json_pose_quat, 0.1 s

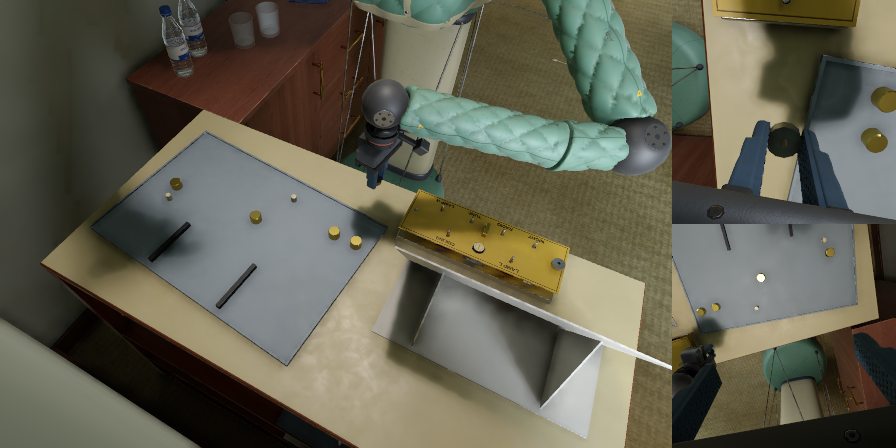R 736 -80 1365, 0 0 -100, 0 -100 0, 110. L 591 202 930, 0 0 -100, 100 -9 0, 25. Camera 1184 457 1660, -49 -30 -82, -53 85 1
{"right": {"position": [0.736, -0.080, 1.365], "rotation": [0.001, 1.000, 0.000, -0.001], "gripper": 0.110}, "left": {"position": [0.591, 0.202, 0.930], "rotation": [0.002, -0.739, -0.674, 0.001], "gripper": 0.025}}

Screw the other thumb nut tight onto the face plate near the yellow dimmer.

{"right": {"position": [0.736, -0.080, 1.364], "rotation": [0.000, 1.000, 0.000, -0.001]}, "left": {"position": [0.585, 0.251, 0.930], "rotation": [0.001, -0.683, -0.730, 0.002], "gripper": 0.000}}
